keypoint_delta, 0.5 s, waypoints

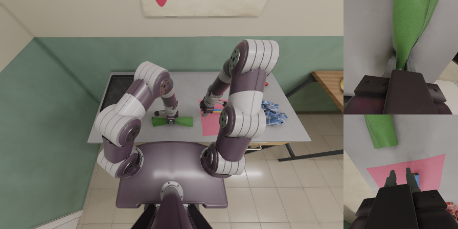R 216 675 371, 0 100 1, 1 -1 100, 30. L -4 740 344, 1 100 1, -1 1 -100, 26. Base. Head 0 62. Camera 1559, 0 88 47, 100 0 0

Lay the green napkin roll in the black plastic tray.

R500500500 L497486502502499505499500495 B500500500
